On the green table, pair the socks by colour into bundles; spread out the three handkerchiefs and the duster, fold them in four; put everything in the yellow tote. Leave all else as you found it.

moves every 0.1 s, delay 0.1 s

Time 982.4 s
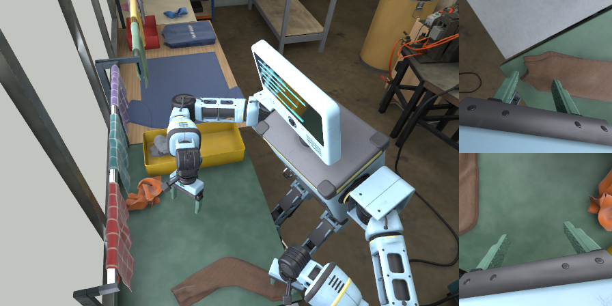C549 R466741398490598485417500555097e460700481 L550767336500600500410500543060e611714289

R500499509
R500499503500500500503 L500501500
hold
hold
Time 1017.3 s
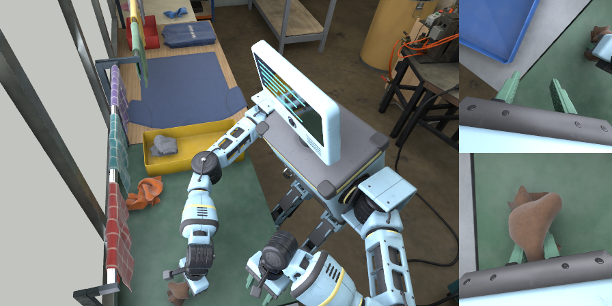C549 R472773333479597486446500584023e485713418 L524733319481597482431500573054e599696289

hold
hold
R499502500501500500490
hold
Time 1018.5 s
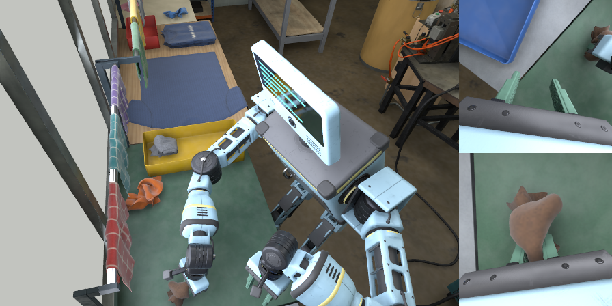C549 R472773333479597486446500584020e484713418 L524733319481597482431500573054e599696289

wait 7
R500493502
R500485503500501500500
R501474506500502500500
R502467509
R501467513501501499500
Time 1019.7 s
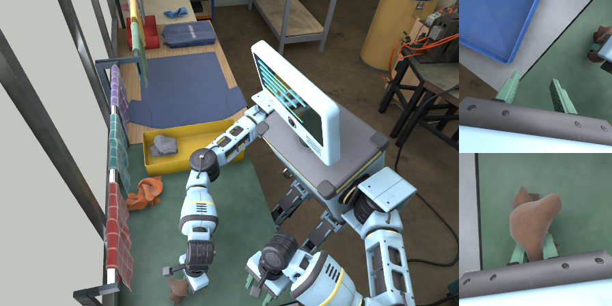C549 R472767335478597486447500585020e482710419 L524733319481597482431500573054e599696289

R500472516501502499500
R499478520501503499500
R499482525500503499500
R498484531500503500500
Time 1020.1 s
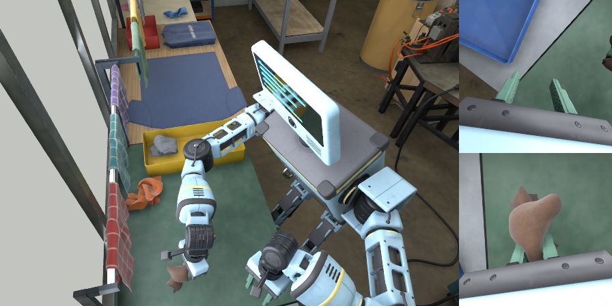C549 R472754342479597488449500586020e477704425 L524733319481597482431500573054e599696289

R497485536500503500500
R497487539501503500500
R496489542501503500500
R494490545500504499500
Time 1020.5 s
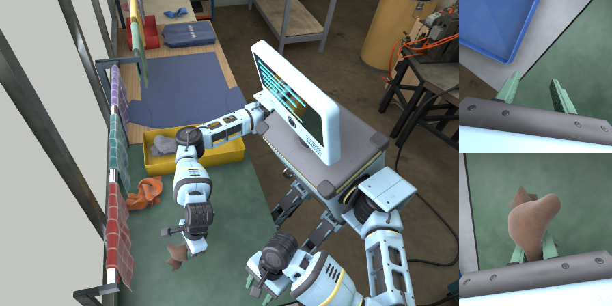C549 R471748357478597488453500588020e468701438 L524733319481597482431500573054e599696289

R493491547500504499500
R493492547501503500500
R493494547501503500500
R493496546500504499500
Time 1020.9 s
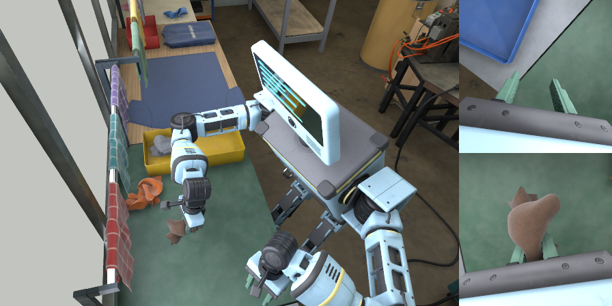C549 R468744377477597489457500590020e462700457 L524733319481597482431500573054e599696289

R492498545500504499500
R491499543501503500500
R492499541501503500500
R492500540500503500500
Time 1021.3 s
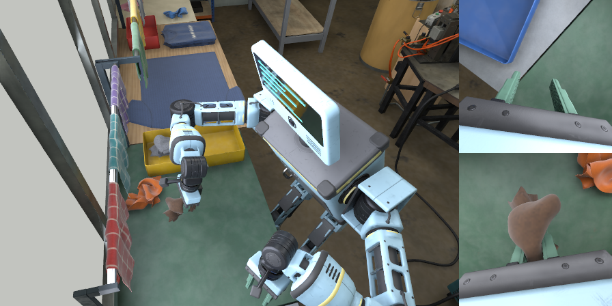C549 R464742396477597490461500592020e459700476 L524733319481597482431500573054e599696289

R492500541500503500500
R491500542501504500500
R491500541501504500500
R491500541500503500500
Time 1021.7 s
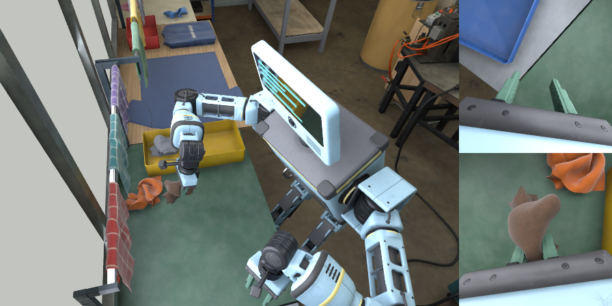C549 R460742414477597491465500593020e461701494 L524733319481597482431500573054e599696289

R490500541500503500500
R490500541500503500500
R490500541500503499500
R489500540501504500500
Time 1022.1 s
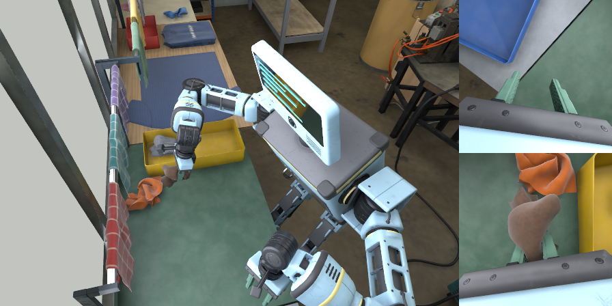C549 R456742431476597492468500595020e468701512 L524733319481597482431500573054e599696289

R488500540501504500500
R487502540500503500500
R485504541500503500500
R483509542500504500500
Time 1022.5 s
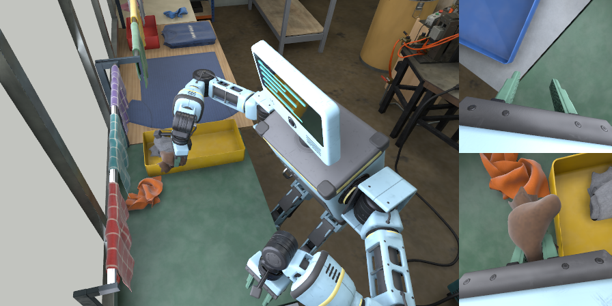C549 R450742449477597493472500596020e477700527 L524733319481597483431500573054e599696289

R482514541500504500500
R483519536500503500500
R484522528501503500500
R488526517
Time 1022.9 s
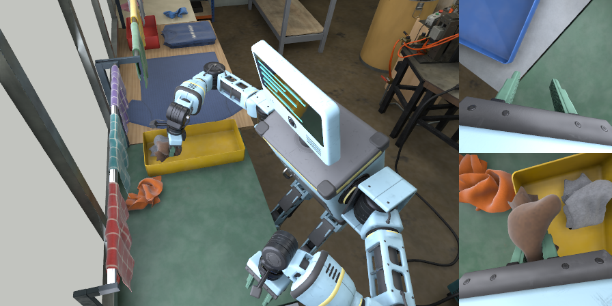C549 R444747464477597494476500597020e488699539 L524733319481597482431500573054e599696289

R492529507
R494533503500501501500
R495534501
R496530500
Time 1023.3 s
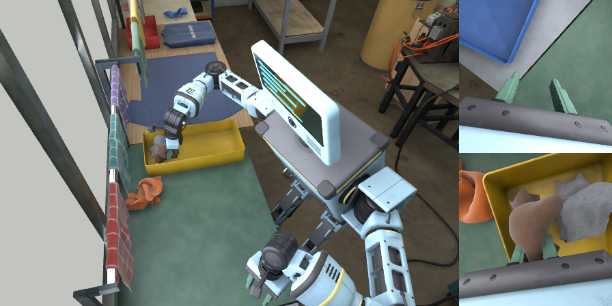C549 R438761470476597495477499597020e489700540 L524733319481597482431500573054e599696289

R497522500
R499512500
R500503500
hold
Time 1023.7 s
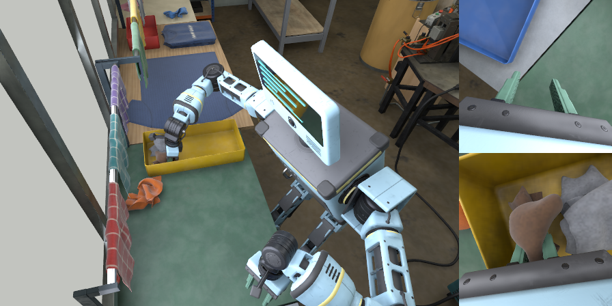C549 R437770470476597495477500597020e488702539 L524733319481597482431500573054e599696289

hold
hold
R499500500
R499500500500500500510
R499500500500500500509
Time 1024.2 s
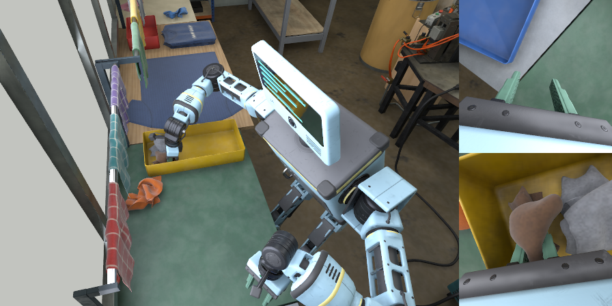C549 R437771470476597495477500597023e488702539 L524733319481597482431500573054e599696289

R499500500500500500522
R499500499
hold
hold
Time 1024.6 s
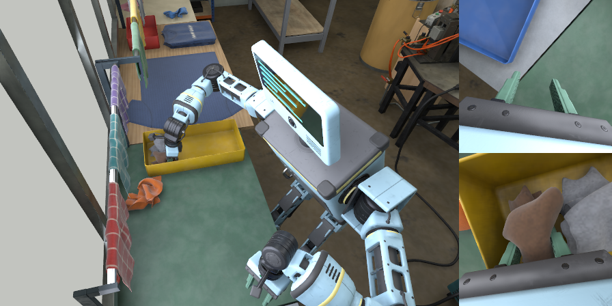C549 R437771470476597495477500597052e488702538 L524733319481597482431500573054e599696289

R500498500500500500506
R501494500
R501489501
R502478501
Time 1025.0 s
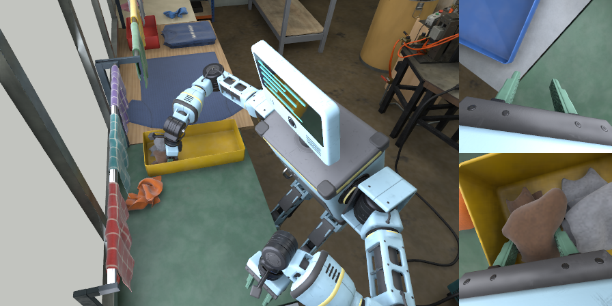C549 R437769470476597495477500597058e488702538 L524733319481597482431500573054e599696289

R504468500
R506463500
R506462501499500499503
R508467500499500500500
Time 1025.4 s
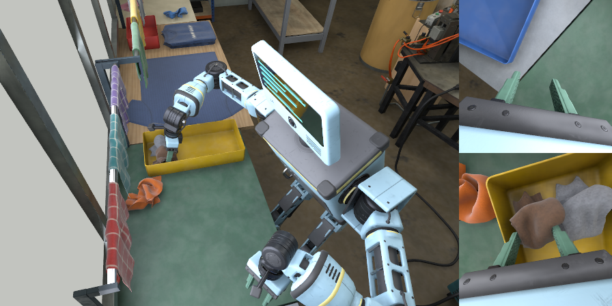C549 R439755470476597495477500597059e490700540 L524733319481597482431500573054e599696289

R510472499499500502500
R515475497499500504500
R519477495500500505500
R521481493499500504500
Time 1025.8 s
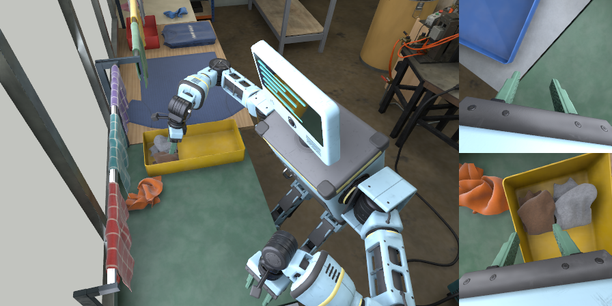C549 R444743470472596493477500597061e492697542 L524733319481597482431500573054e599696289

R521484493499500503500
R517488495499500502500
R512492496500500502500
R507496497
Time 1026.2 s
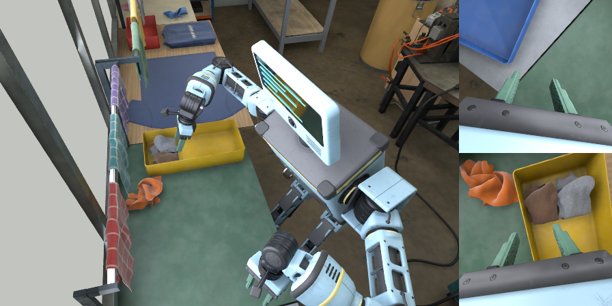C549 R452737468468594492477500597061e495696544 L524733319481597482431500573054e599696289

hold
R500500500
hold
B500500499
B499503491
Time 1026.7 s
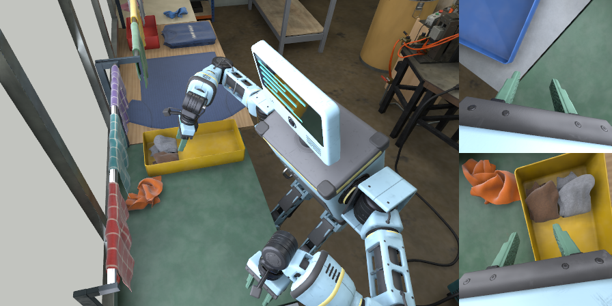C549 R453736467467594492477500597061e494696544 L524733319481597482431500573054e599696289

B497509476
B494515459
B492519445
B492522436
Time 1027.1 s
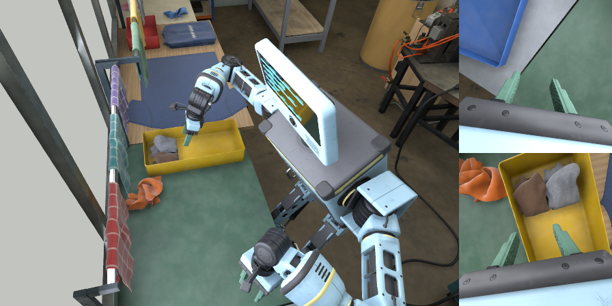C549 R459736474467594494484500599061e505696548 L519733322480597484436500577054e592696287

B492523433
B492522435
B493520443
B494516454
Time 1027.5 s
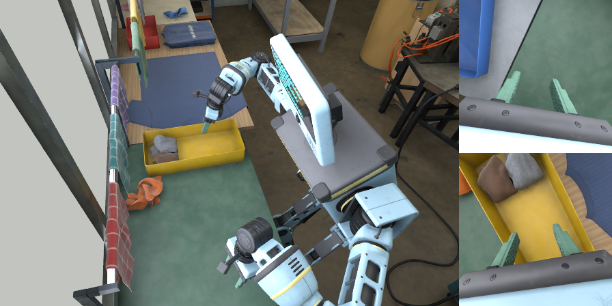C549 R480736495466594502505500600061e537696557 L506733333477597488455500589054e571696283

B496511469
B498504486
hold
hold
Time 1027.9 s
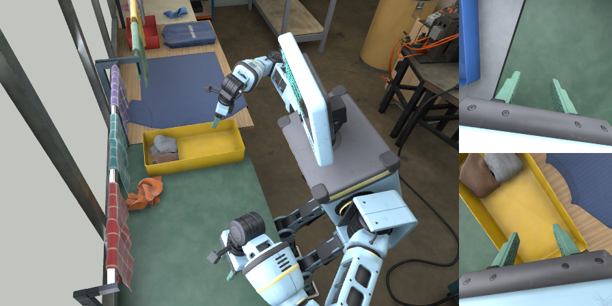C549 R489735501466594505513500599061e554696558 L502733338476597490462500592054e561696283

hold
hold
hold
hold
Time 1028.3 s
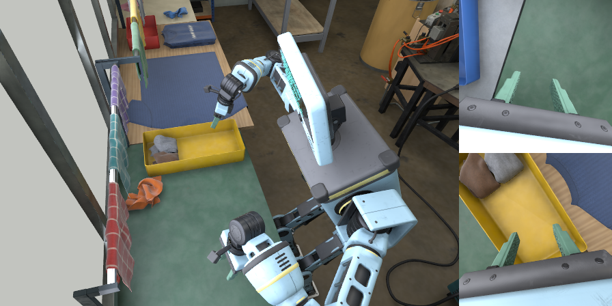C549 R488736501466594504513500599061e554696559 L502733338476597490462500592054e561696283

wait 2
R498501494497500500500 L500501500502498500500
R495502487494501500500 L499502500505495501500
R492503479491502500500 L498504500508493502500
R490503473488502501500 L497505500510491502500
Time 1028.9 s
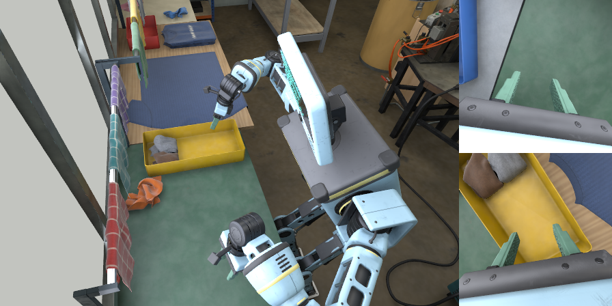C549 R488736500466594502513503599061e552697558 L502733338476597492460498591054e562697283

R489503467485502501500 L497506500512489502500
R489502465484503500500 L496506500513487502500
R490501463484503499500 L496505501514487502500
R491500463483503498500e485501494 L496503501514487502500e508504497
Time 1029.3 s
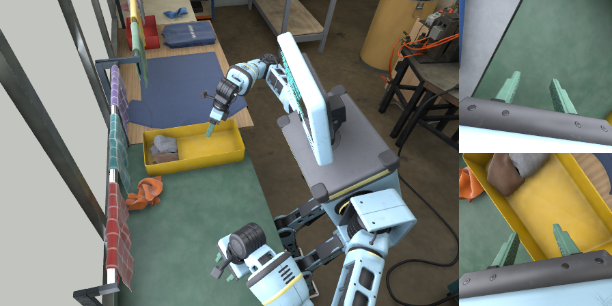C549 R483737485466593483517524595061e546698556 L500736338473596505445480581054e567700280

R492499464483503498500 L496503500514487502500
R492497464483503498500 L495502500514488502500
R493498463483503496500 L495502500514488502500
R493496464483504496500 L494501501513487502500
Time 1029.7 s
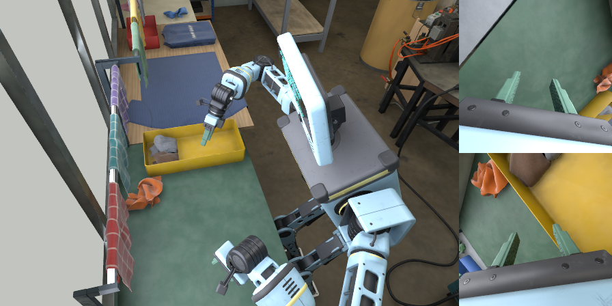C549 R480737469468587462523546586061e540699553 L498737338468593519431463563054e573703277

R494495465484504495500 L495500501513487501500
R495494466484504495500 L495498500514488501500
R496494466484504494500 L494498499514488502500
R496493467484503494500 L493498500514488502500
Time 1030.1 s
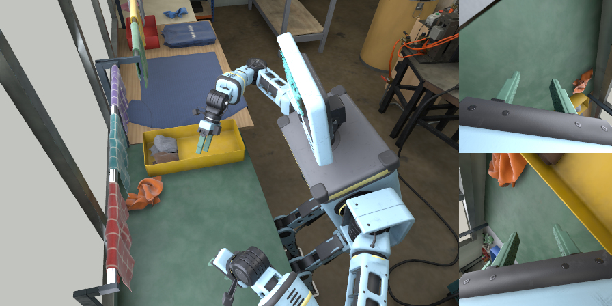C549 R477735454472578444533563571061e533701550 L496737338461587531422451540054e578705276

R496492468484503494500 L493497500514488501500
R496490469484504493500 L493496500514488500500
R497490469485504492500 L493495500514488501500
R497490470485504491500e486503489 L493495500515489501500
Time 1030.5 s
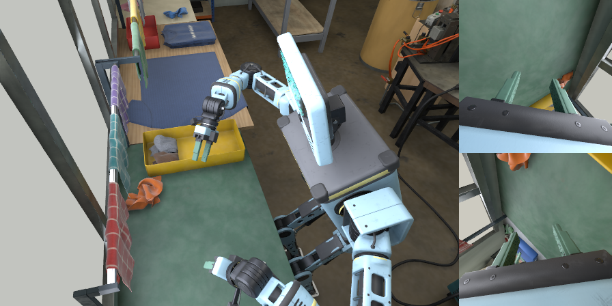C549 R476732441476567430542572555061e527704546 L493736338454580539419445517054e583707274

R497490471485504491500 L493494499515489501500
R497489471485504491500 L493494499515489501500
R497489472485504491500 L493494500515490501500
R497488473485504490500 L492492499514490501500
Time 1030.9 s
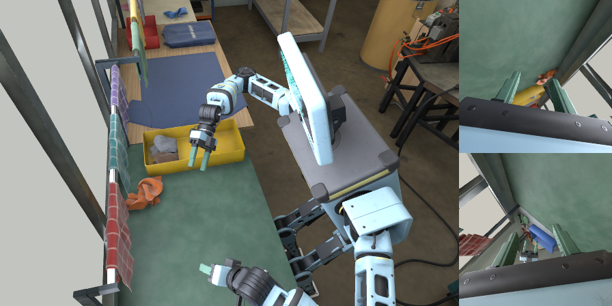C549 R475727427480552417557575533061e521706541 L490733338444568548419443487054e587708274

R497488475485504490500 L492492499514490500500
R497488476486503490500 L492492500515491500500
R497487476486503489500 L493492500516491500500
R497487476486503489500 L493491499516491501500
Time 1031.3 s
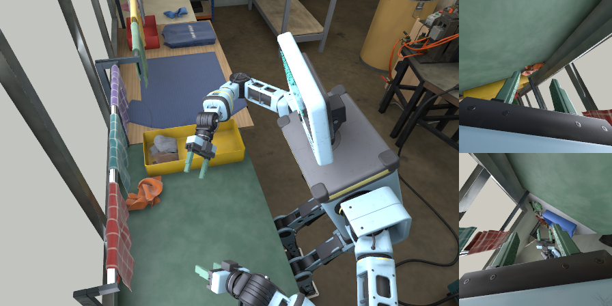C549 R474722417482537409568571515061e516710535 L487730338437558552422447466054e590709273

R496488478486503489500 L492490499515492501500
R496488479486503488500e490504487 L492490500515492500500
R496489480487503488500e490503487 L492491500516492500500
R496488480487503488500 L493491500516493500500
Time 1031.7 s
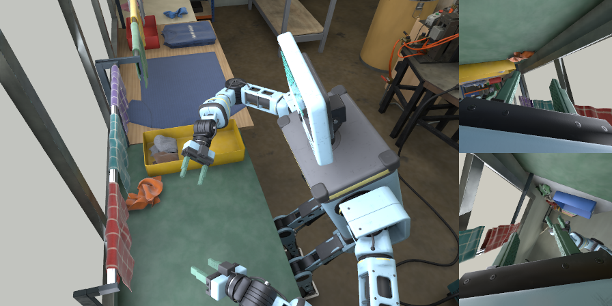C549 R472716405483520403582557497061e511713529 L483726337429543556429458443054e591710273

R496489481487503488500 L493490500516493500500
R495489482487503488500 L492489500516493500500
R495489482487502488500e489493487 L492489499516494500500e501499500
R495489483487502488500e488479487 L493490498516494501500
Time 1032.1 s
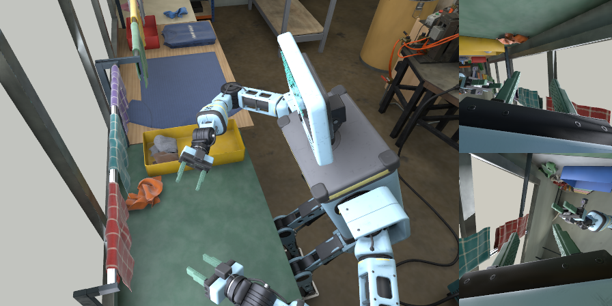C549 R471711397481504402591539484061e507715523 L480721337423529557437474427054e592711273

R494490484488503488500 L494490497517494501500
R496490485487502487500 L494491497517494500500
R493492486488503487500 L493490496517494500500
R493493487488502487500 L494490496516495500500
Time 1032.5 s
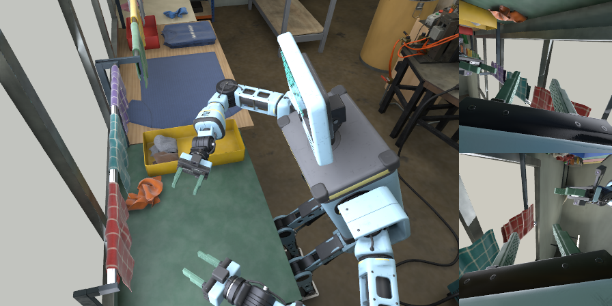C549 R469707390477490403595517476061e502708517 L477717336418514555444494417054e592711273

R494493487488502488500 L494491495516495500500e499506500
R494494488488502488500 L495491496516495500500e499520503
R494494488488502488500 L495491496516496501500e498531507
R494495489488502487500 L495492494517496501500e500537509
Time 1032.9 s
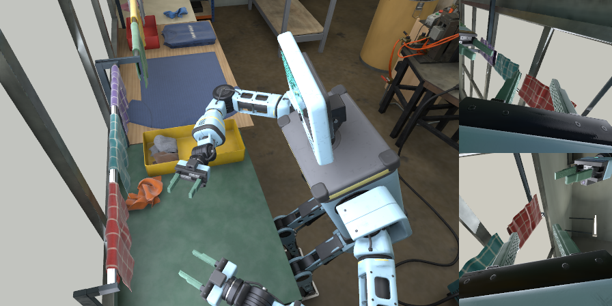C549 R466704384471478407596494472061e499711510 L474713335414501551450514415054e592715274

R494495489488502487500 L495492493517496500500e498540513
R494495490488501488500 L496491492517496500500e499541516
R494497490488501488500 L496492492517496501500e498541519
R494498491488502488500 L496493492518496501500e496540521
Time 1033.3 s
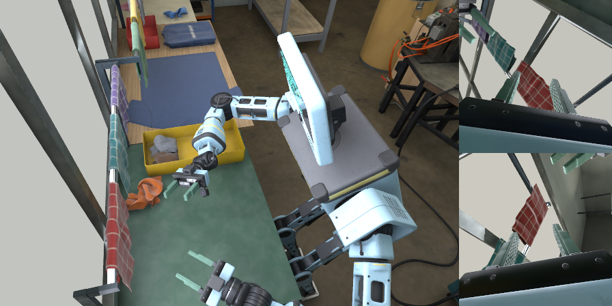C549 R463702379464469412592470473061e497716503 L473709332411488544455535418054e592732279

R495498491488502489500 L496494492518496501500e495538523
R494499491488502489500 L496494493517497502500e494537526
R495499492488502489500 L497494493517497502500e494535528
R495500493488502489500 L497496492517497501500e494533529
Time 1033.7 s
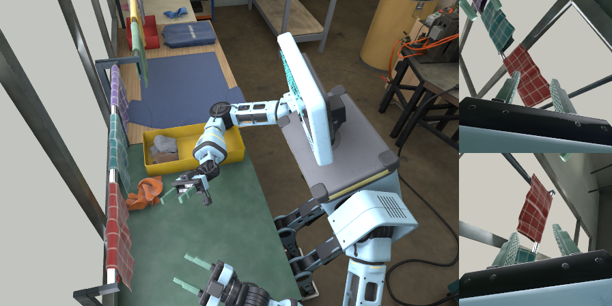C549 R461701376456462418585453477061e497722496 L471707329409478536458553426054e590748288

R495501493489501489500 L498496492517498502500
R496502493489501489500 L498496493517498502500
R497502494488502489500 L498497493518498502500
R497503495488502490500 L499498493518498502500
